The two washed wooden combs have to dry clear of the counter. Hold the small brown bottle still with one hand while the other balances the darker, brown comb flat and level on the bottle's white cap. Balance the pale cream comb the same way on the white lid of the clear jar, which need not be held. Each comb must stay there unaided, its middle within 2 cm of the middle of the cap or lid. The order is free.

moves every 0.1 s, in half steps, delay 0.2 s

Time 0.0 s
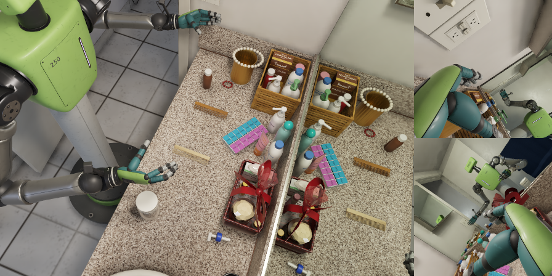C562 R482718348565486574574488433096t515488623i521606624m504606625r487607622l472604602e352755327 L521725501572486432433509426096t515512623i521394624m504394625r487393622l472396602e385742519

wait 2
Li501500500r500511501l500502501
Li502500500m501500500r500542494l502524507
Li502500500m502500500r502563467l506554496
Lr503550448l507560468
Ll505537455
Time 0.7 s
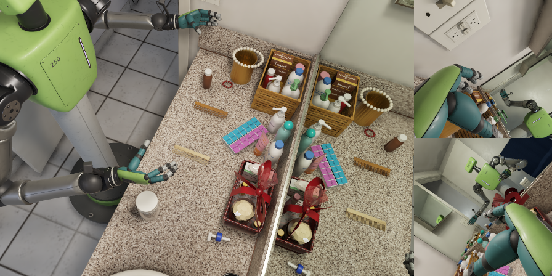C562 R482718348565486574574488433096t515488623i521606624m504606625r487607622l472604602e352755327 L521725501572486432433509426096t515512623i523395624m505394625r488439612l474425609e385742519

Ll501510466
Ll500500486
Li500502501r500499495l500499494
L498504499501500503500t500494501i500508501m500506500
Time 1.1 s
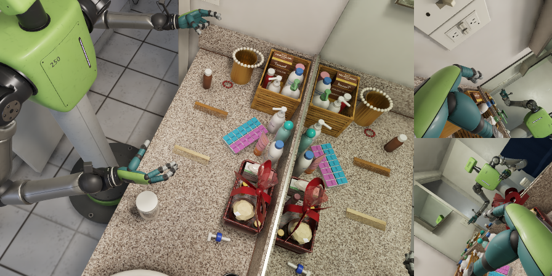C562 R482718348565486574574488433096t515488623i521606624m504606625r487607622l472604602e352755327 L521725501572486432433509426096t515512623i523394624m506394625r490461570l478462563e385742519

L496512495503500506500t500489501m500512500
L493524492508498511500t500492501m500511500
L491536488512496516500t500494500i501504500m500505500
L487548486515496522500t500494501m500502500
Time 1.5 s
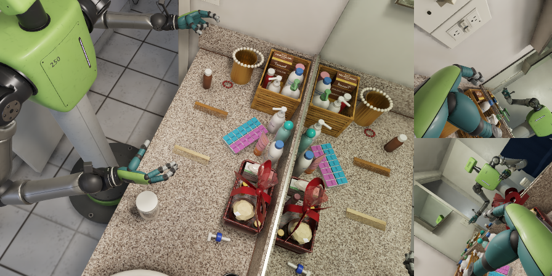C562 R482718348565486574574488433096t515488623i521606624m504606625r487607622l472604602e352755327 L520729500574493433433508426084t515503624i523403625m506405625r490460566l479461560e384742518

L485556482518496526500t500482501i500509501m500507500r500500498l500500498
L485558481519494528500t500497500i500501500m500502500r500499500l501500500
L485562481520494529500t500504499m500499500r500500501
L484562480520496529500t500509499i500497499r500500501l500500501
